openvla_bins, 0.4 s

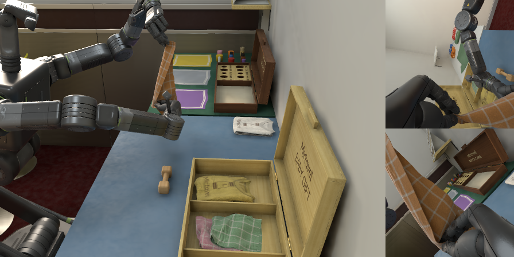R -129 -91 1432, -69 -19 70, 72 -33 61, 0, tips 14 40 125, 24 47 125, 6 47 125, -10 43 56, -22 42 51. L -99 -312 1356, 57 82 4, 31 -26 91, 0, tips 12 -38 125, 23 -49 125, 7 -51 125, -10 -43 56, -22 -42 51. Base. Camera 1561, -1 -88 -47

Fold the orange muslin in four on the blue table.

125 128 126 126 143 132 1 128 128 128 128 128 128 128 128 128 128 128 128 128 128 128 128 128 128 128 123 126 0 128 128 128 128 128 128 128 128 128 128 128 128 128 128 128 128 128 128
